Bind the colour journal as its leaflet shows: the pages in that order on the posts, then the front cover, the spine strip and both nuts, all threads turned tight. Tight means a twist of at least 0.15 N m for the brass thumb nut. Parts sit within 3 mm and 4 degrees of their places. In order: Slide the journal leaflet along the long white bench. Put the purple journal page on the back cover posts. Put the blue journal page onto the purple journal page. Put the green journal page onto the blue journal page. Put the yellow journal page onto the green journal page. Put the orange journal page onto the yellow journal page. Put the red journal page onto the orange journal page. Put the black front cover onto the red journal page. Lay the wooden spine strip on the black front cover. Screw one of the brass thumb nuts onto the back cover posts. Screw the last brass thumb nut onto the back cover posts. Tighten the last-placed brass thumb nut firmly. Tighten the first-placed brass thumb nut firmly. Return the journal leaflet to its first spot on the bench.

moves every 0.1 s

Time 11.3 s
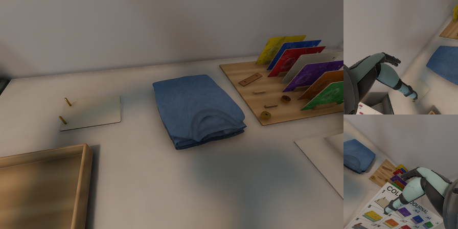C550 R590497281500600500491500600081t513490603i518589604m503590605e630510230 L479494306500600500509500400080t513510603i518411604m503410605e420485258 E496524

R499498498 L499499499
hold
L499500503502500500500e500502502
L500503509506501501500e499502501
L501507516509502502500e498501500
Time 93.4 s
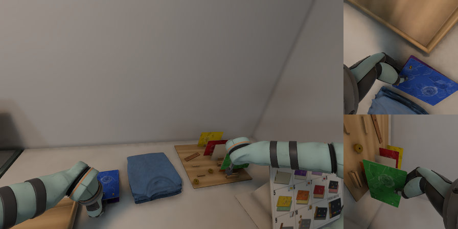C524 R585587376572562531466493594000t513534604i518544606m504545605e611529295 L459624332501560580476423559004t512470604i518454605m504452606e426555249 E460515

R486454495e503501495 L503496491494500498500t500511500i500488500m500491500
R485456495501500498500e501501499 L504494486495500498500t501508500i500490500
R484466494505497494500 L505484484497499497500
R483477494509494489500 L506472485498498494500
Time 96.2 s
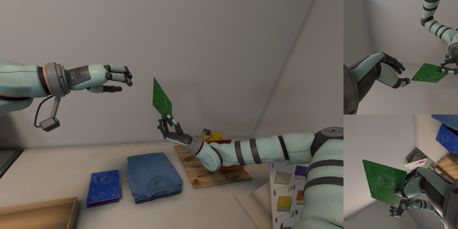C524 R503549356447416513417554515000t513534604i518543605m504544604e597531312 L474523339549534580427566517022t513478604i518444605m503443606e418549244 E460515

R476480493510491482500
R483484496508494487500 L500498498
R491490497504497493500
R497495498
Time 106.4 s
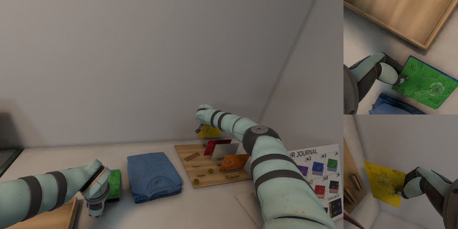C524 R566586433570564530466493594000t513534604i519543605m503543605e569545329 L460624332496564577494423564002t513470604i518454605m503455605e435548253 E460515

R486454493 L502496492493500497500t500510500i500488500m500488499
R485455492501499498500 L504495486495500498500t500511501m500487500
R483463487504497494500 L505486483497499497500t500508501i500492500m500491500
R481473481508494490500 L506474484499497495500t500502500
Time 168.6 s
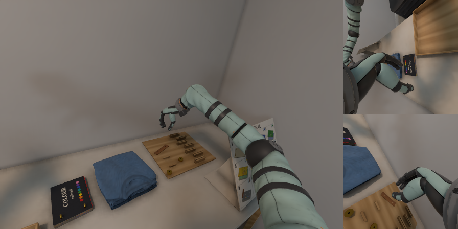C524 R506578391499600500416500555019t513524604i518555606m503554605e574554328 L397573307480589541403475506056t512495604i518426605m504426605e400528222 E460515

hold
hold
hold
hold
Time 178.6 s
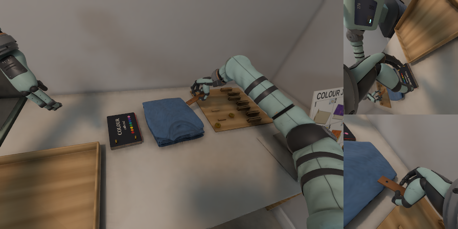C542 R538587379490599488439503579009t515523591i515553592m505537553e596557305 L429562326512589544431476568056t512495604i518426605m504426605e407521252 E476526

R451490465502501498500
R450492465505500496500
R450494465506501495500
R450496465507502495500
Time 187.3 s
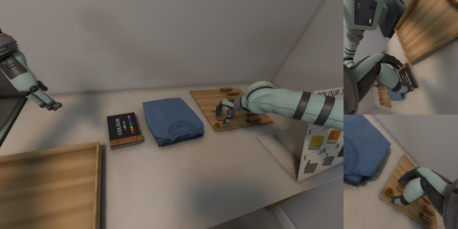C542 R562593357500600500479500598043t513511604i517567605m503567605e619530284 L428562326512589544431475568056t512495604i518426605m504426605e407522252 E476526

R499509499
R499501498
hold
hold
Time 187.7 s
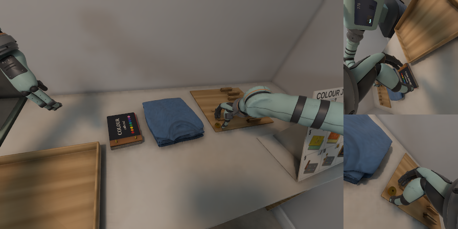C542 R563596357500600500479500598043t513511604i517567605m503567605e619531284 L428562326512589544431475568056t512495604i518426605m504426605e407521252 E476526

hold
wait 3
R499498498
hold
R499498499
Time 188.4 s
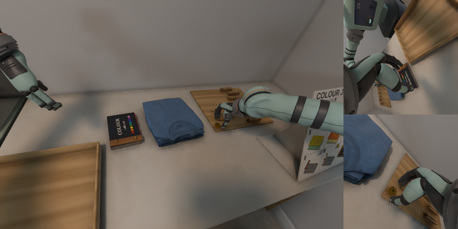C542 R562596357500600500479500598043t513511604i517567605m503567605e619531284 L428562326512589544431475568056t512495604i518426605m504426605e407521252 E476526

hold
hold
R499505498t500505500i500495500m500495500
R497511497
R498510498t500505500i500495500m500495500
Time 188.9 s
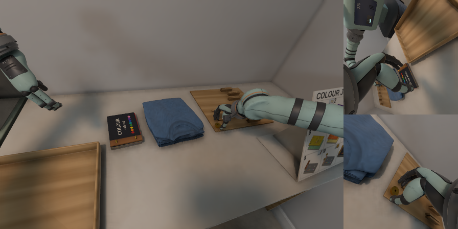C542 R562599357500600500479500598037t513514604i517564605m503564605e619533285 L428562326512589544431475568056t512495604i518426605m504426605e407521252 E476526

R499505499t500504500i500495500m500495500
Rt500504500i500495500m500495500
R500499498t500504500i500495500m500495500
Rt500504500i500495500m500495500
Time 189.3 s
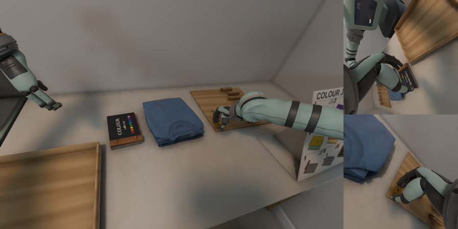C542 R561601357500600500479500598028t513518605i517559605m503559605e619534285 L428562326512589544431475568056t512495604i518426605m504426605e407521252 E476526

Rt500504500i500495500m500495500
Rt500504500i500495500m500495500
Rt500505500i500495500m500494500
Rt499500500i500495500m500499500
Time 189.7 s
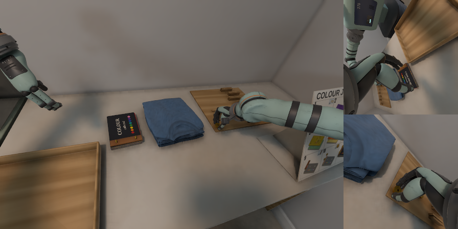C542 R561601357500600500479500598019t513522605i517553606m503554606e619534285 L428562326512589544431475568056t512495604i518426605m504426605e407521252 E476526

Rt500504499i500498499m500498499
Rt500510497i500495498m500497498
Rt501516496i500493497m500495498
R500497499t501516495i500492497
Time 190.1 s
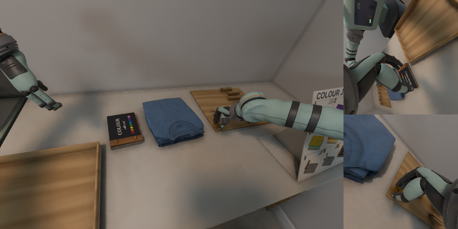C542 R561601357500600500479500598017t513523604i518552605m503553605e619534285 L428562326512589544431475568056t512495604i518426605m504426605e407521252 E476526

R500491499i500491497m501494498
R498483498m501493497
R492475495501497501500t501514496i499491497
R485470492501492502500
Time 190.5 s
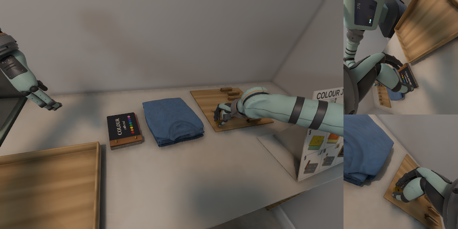C542 R560595356499600500478500597016t513524604i518551605m503553606e619531284 L428562326512589544431475568056t512495604i518426605m504426605e407521252 E476526

R472474486502485504500
R459480481503479505500
R451486479504475505500
R447489478505473505500
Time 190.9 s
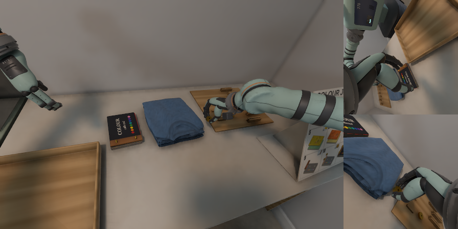C542 R544586349493600503451494587016t513524604i518551605m503553605e619530285 L428562326512589544431475568056t512495604i518426605m504426605e407522253 E476526

R445491479505472504500
R444492480505472503500e484530525
R443493481505472501500e474531531
R442496482505472498500
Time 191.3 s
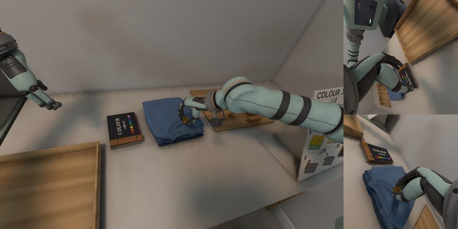C542 R520583340488599507420486559016t513524604i518551605m503553605e612541294 L429562326512589544431475568056t512495604i518426605m504426605e407521252 E476526

R441497483504473496500 L500498498500501500500
R441498483502473495500
R442498482501473495500 L500499497500500500500
R443499481500473495500
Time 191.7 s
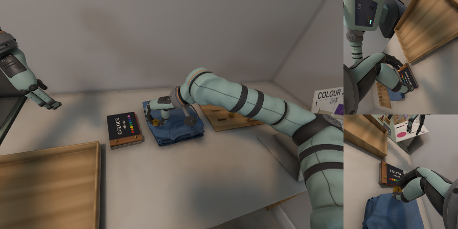C542 R495583333492600506403491521016t513524604i518551605m503553605e592551308 L429562326512589544431476568056t512495604i518426605m504426605e408521252 E476526

R443499480499473495500
R445500480498473495500
R452503483497477496500
R463507486498482498500
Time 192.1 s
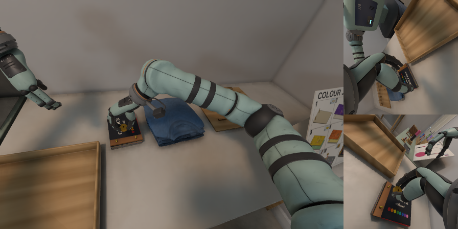C542 R472584324499600501402499481016t513524604i518551605m503553605e565554315 L429562326512589544431476568056t512495604i518426605m504426605e408521252 E476526

R478510491499489499500
R491509495500496500500
R499505498
hold
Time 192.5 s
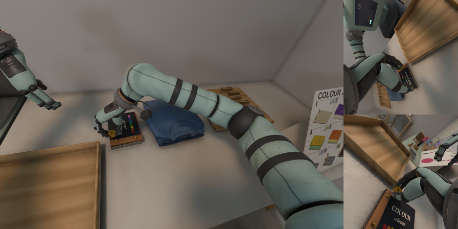C542 R466588322500600500404500471016t513524604i518551605m503553605e558557315 L429561326512589544431476568056t512495604i518426605m504426605e408521252 E476526

hold
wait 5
R501498499
hold
hold
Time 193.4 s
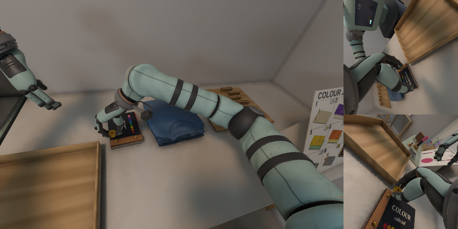C542 R466588322500600500404500472016t513524604i518551605m503553605e558557315 L429562326512589544431476568056t512495604i518426605m504426605e408521252 E476526

R502502499
R504505500
R505506500
R505506499
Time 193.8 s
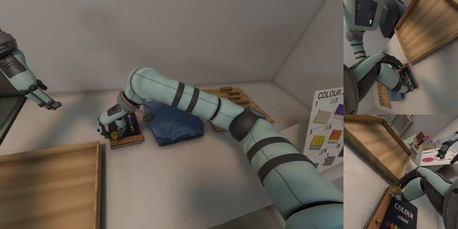C542 R468591322500600500404500472016t513524604i518551605m503553605e559558315 L429562326512589544431476568056t512495604i518426605m504426605e408521252 E476526

R504506499
R503506500501500500500
R501505499
R501504499
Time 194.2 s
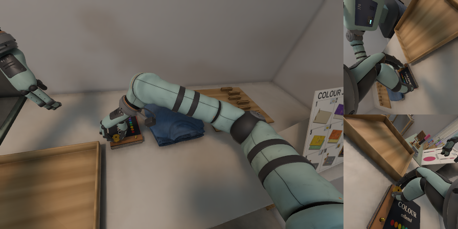C542 R468594322500600501404500472016t513524604i518551605m503553605e561560315 L429562326512589544431476568056t512495604i518426605m504426605e408521252 E476526

R501503499
R500503499500502500500
R500502499500508500500
R500501499500514500500
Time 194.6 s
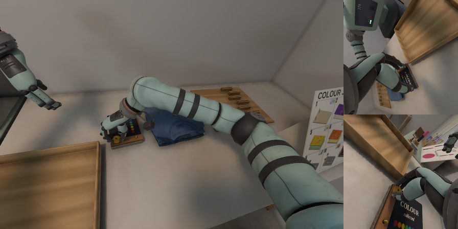C542 R468596322500600501402500480016t513524604i518551605m503553605e561561314 L429562326512589544431476568056t512495604i518426605m504426605e408521252 E476526

R500499499500520500500
R500499499500524500500
R500499499500526500500
R499499499500525500500
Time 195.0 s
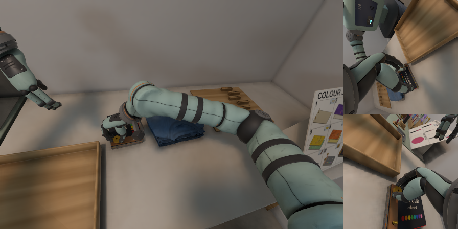C542 R468596323500600501401500511016t513524604i518551605m503553605e564559315 L429562326512589544431476568056t512495604i518426605m504426605e408521252 E476526

R499499499500520500500
R500498499500514500500
R500499498500508500500
R500499498
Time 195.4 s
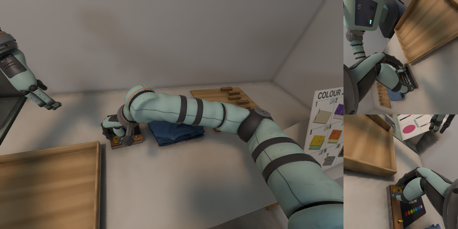C542 R468596323500600500406500533016t513523604i518551605m503553605e564558315 L429562326512589544431476568056t512495604i518426605m504426605e408521252 E476526

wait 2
Rt501508498i500496499m500497499
R501498499t499500500i500499500m500499500
Rt500499500i500501500m500501500
Rt500498500i500502500m500502500
Rt500498500i500502500m500502500
Rt500498500i500503500m500503500
R500498499t500492500i500510500m500509500
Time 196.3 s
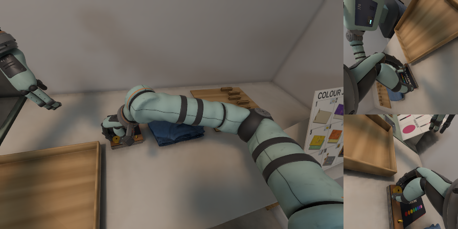C542 R468596323500600500406500533023t512520604i518554605m503557606e564558315 L429562326512589544431476568056t512495604i518426605m504426605e408521252 E476526

Rt501491500i500513500m500511500
hold
hold
Rt500498500
hold
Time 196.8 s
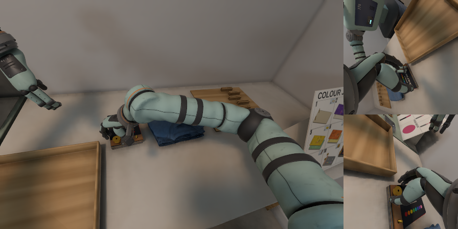C542 R468596323500600500406500533043t513511604i518567605m503567606e564558315 L429562326512589544431476568056t512495604i518426605m504426605e408521252 E476526

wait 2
R501495499
R501489499
R508482502500504500500
R519478507500509500500
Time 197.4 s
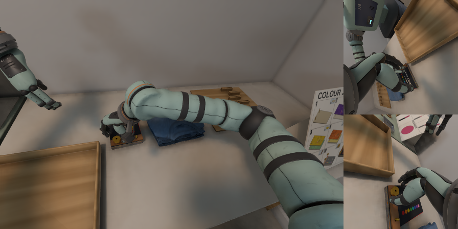C542 R468593323500600500406500534043t513511605i518567605m503567606e565555315 L429562326512589544431476568056t512495604i518426605m504426605e408521252 E476526

R532481513500515500500
R544489519500522500500
R552495522500526500500
R555498523500527500500
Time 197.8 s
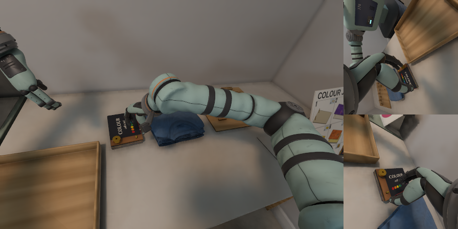C542 R487587331500600500422499562043t513511605i518567605m503567606e580549313 L429562326512589544431476568056t512495604i518426605m504426605e408521252 E476526

R555498523500528499500
R555498523500528499500
R555498523500527499500
R555498523500528499500
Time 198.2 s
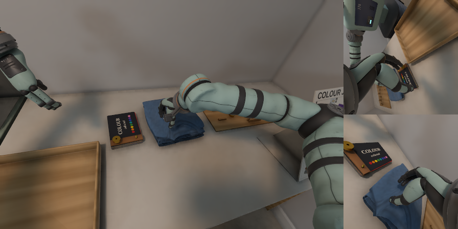C542 R510586342500600500453500588043t513511605i518567605m503567606e596543307 L429562326512589544431476568056t512495604i518426605m504426605e407521252 E476526

R555498523500528499500
R555497523500528499500
R555497523500528499500
R555498523500528499500
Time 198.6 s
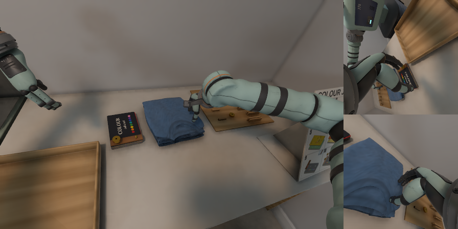C542 R534586353500600500494500600043t513511605i518567605m503567606e605537300 L429562326512589544431476568056t512495604i518426605m504426605e407521252 E476526

R555498523501527499500
R555498523501527499500
R555498523500528499500
R555498523500528500500
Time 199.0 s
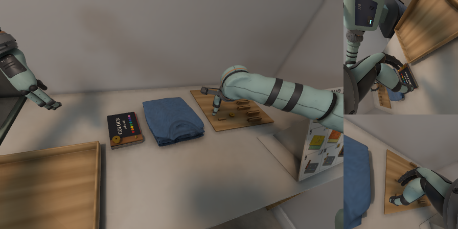C542 R555586363500600500529500596043t513511605i518567605m503567606e610534296 L429562326512589544431476568056t512495604i518426605m504426605e407521252 E476526

R554499523501527499500
R552500521501526499500
R542506517500521499500
R528516511500514499500
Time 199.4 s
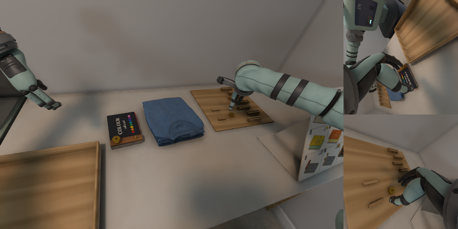C542 R577586373499600500564500577043t513511605i518567605m503567606e610535296 L429562326512589544431476568056t512495604i518426605m504426605e407521252 E476526

R515520505501508499500
R505519501
R501513499
hold
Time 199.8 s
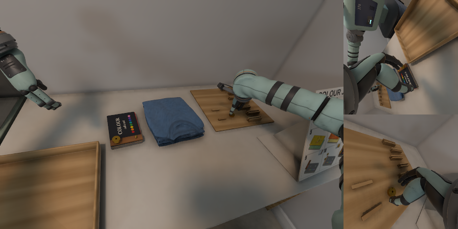C542 R583595376500600500571500570043t513511605i518567605m503567606e609539297 L429562326512589544431476568056t512495604i518426605m504426605e407521252 E476526

R499499498500500500500
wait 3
R500498499
R500499499t500504500i500497500m500497500
R498505499t500506500i500495500m500494500
